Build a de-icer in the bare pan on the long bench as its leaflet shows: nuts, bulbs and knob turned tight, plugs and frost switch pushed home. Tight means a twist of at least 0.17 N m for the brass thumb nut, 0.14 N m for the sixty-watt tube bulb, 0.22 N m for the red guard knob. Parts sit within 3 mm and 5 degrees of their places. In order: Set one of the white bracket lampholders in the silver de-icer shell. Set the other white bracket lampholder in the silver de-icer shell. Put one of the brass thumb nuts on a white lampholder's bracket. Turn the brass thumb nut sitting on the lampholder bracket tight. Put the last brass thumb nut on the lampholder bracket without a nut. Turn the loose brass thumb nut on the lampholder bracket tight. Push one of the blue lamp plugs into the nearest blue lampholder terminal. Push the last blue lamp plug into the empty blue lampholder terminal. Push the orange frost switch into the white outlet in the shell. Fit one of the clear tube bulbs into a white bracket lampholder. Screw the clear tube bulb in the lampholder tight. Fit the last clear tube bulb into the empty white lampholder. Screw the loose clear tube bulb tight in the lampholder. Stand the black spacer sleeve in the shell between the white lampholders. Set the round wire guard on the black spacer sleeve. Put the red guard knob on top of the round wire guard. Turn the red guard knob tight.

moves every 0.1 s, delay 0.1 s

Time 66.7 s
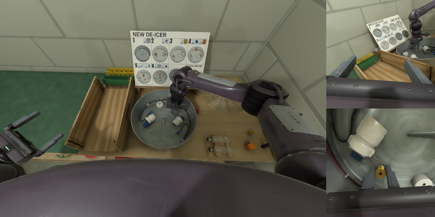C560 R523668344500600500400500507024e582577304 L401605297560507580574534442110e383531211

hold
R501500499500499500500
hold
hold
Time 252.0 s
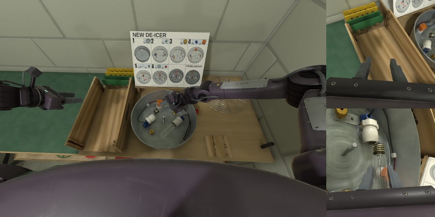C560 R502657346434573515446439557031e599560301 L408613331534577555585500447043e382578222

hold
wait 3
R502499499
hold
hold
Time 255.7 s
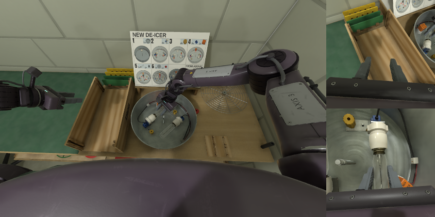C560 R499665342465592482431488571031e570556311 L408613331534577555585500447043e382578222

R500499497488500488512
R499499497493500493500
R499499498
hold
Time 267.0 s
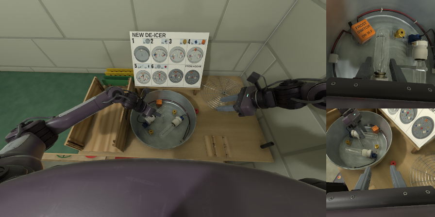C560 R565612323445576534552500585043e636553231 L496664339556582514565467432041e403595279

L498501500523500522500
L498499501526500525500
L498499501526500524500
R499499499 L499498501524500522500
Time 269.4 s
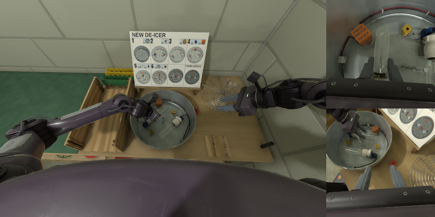C560 R565612323445576534552500585043e636553232 L496664340541586530569492428031e402594280

L499499498483500484500
L499499498
L499499499498500499500
hold
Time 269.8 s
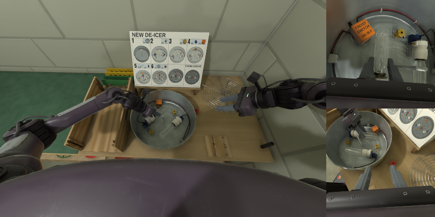C560 R565612323445576534552500585043e636553231 L496664339557581513565466432031e402594280

L498499499500500500500
L498499499500500500510
hold
hold
hold
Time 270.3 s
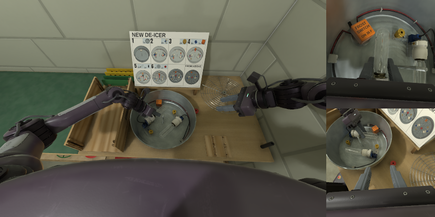C560 R565612323445576534552500585043e636553231 L496664339557581513565466432041e402593280

L500500499506500505500
L500501500516500515500
L499500501524500523500
L498499501527500525500
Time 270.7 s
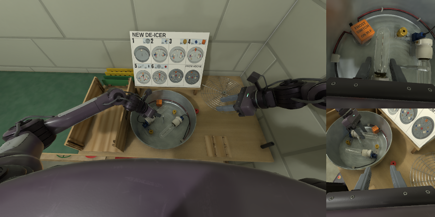C560 R565612323445577534552500585043e636553231 L496665339544586527569487428041e403594280

L499499501526500524500
L499499500524500522500e511498513
L499498500522500521500
L498498500520500519500
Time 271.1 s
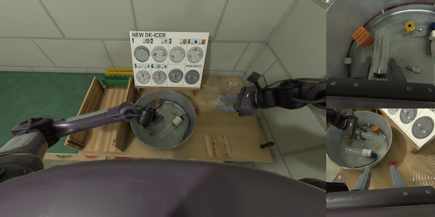C560 R565612323445576534552500585043e636553232 L496664340513580559564539433041e407593286

L498499500519500518500
L497499500518499516487
L497499500511499510500
hold
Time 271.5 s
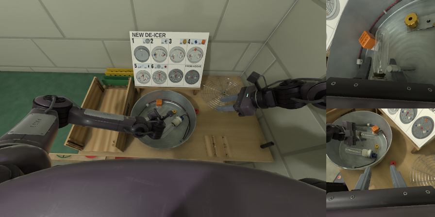C560 R565612323445576534552500585043e636553232 L495664340495562578550570448041e421583301

hold
hold
hold
L499500498499500499500
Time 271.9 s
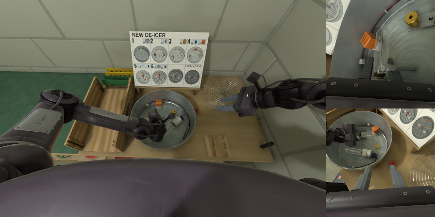C560 R565612323445576534552500585043e636553232 L495664341494561579549571449031e421584301

L500500498491500492500
L501500497483500484500e461523462
L501500498481501480500
L500500498481501480500e476521463
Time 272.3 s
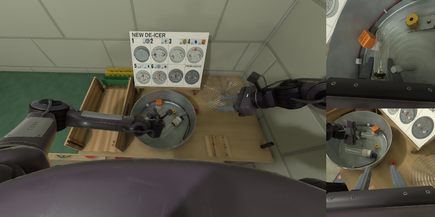C560 R565612323445576534552500585043e636553231 L496664340505574567559552438031e408592287

L500500498480500481497
L500500498479500481500
L500500497479500480500
L500500497479500480500
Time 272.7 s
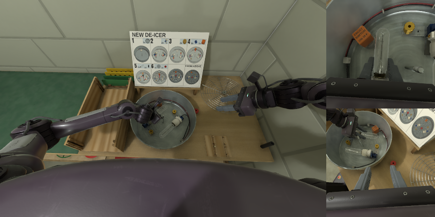C560 R565612323445576534552500585043e636553232 L496664340530586541569511428031e403595279

L500499497479500480500
L500499498480500480500
L499499498486500487500
hold
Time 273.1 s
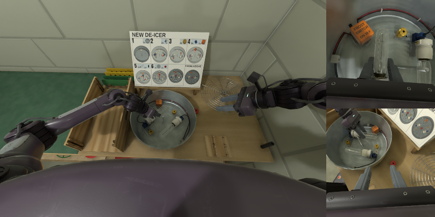C560 R565612323445576534552500585043e636553231 L496664339555582515566468432031e403595279

hold
L499499499501500500510
hold
hold
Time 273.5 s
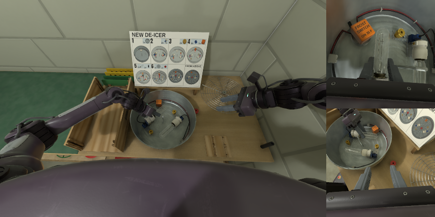C560 R565612323445576534552500585043e636553231 L496664339557581513565465432031e403595279

hold
hold
hold
hold
hold
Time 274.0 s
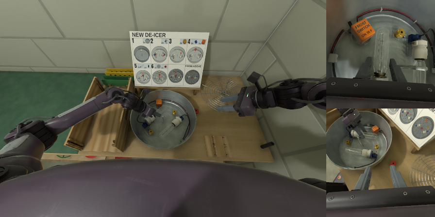C560 R565612323445576534552500585043e636553231 L496664339557581513565466432041e403595279

L500500500501500501500
L499500500509500509500
L499500500520501519500
L498500501526500524500
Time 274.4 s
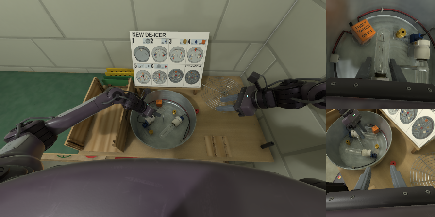C560 R565612323445577534552500585043e636553231 L496664339549585521568479429041e403594279

L498499501527500525500
L499498501525500523500
L499498501523500521500e511494517
L498499500521499520500
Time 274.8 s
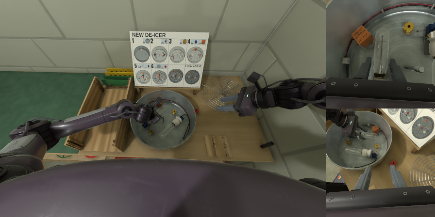C560 R565612323445576534552500585043e636553232 L496664340518582554565531431041e406594283

L498499500519499518500
L498499499518500517500
L497498500516500515487
L497499500509500508500
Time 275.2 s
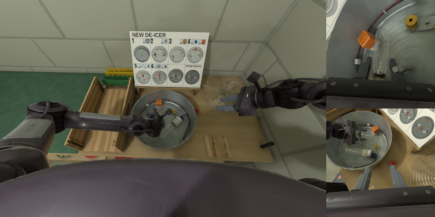C560 R565612323445577534552500585043e636553232 L495664340497565576552566445041e419584300

hold
hold
hold
hold
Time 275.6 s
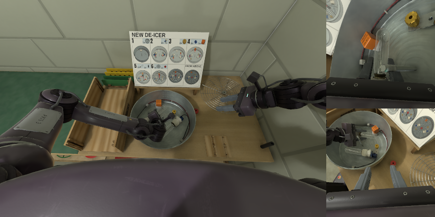C560 R565612323445576534552500585043e636553232 L495664340494561579549570449031e421583301

L499500498498500498500
L500500497490500491500
L501501497483500484500e461527459
L500500498480500481500e467525458
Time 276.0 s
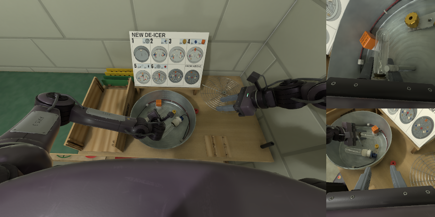C560 R565612323445576534552500585043e636553231 L495664340500569572555560442030e411589291

L500500498479500480500
L500500498479500480500
L500500498479500480500e491502489
L499500497479500480500
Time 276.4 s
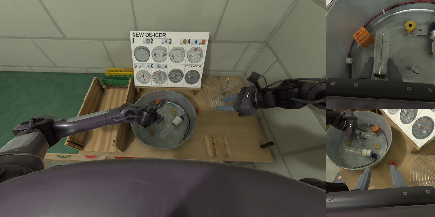C560 R565612323445576534552500585043e636553232 L496664340525585547568519429030e404595280

L499500497479500480500
L499499497479501480500
L499499498481501481500
L499499498488500489500
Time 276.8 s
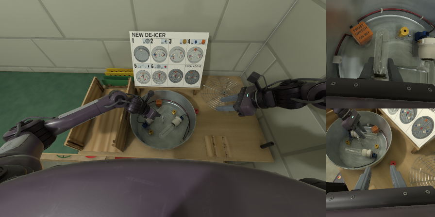C560 R565612323445576534552500585043e636553231 L496664339552584519567475430030e402594279

hold
L498499499500500500500
hold
L498499499500500500511
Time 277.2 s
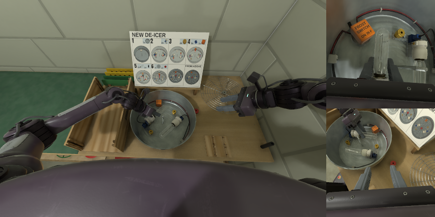C560 R565612323445576534552500585043e636553231 L496664339557581513565465432030e402594279

hold
hold
hold
hold
hold
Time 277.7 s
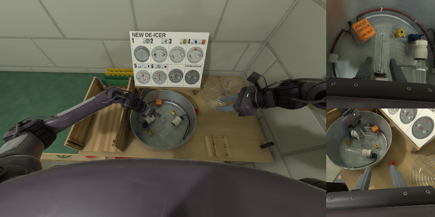C560 R565612323445576534552500585043e636553231 L496664339557581513565465432041e402594280

L500500500502500502500
L500500500512500511500
L499500500522500521500
L498499500526500525500
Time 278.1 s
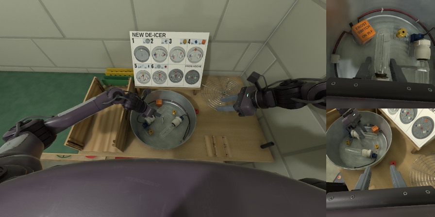C560 R565612323445577534552500585043e636553231 L496664339547585523568482429041e403594279

L499499501527500525500
L499499501525500523500
L499499500522500520500
L498499500520500519500
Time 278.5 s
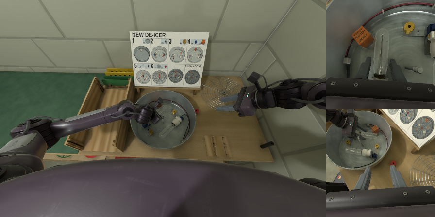C560 R565612323445576534552500585043e636553232 L496664340516581556565534432041e406594284

L498499499519500518500
L498499500518500517500
L497498501515500514487
hold
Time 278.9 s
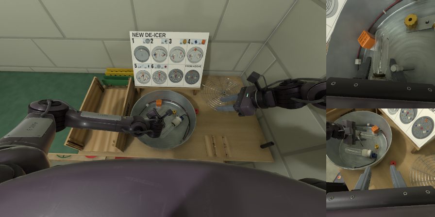C560 R565612323445577534552500585043e636553232 L495664340496564576551567446041e420584300

L498500498
L497500497500499500500
L498500498
hold
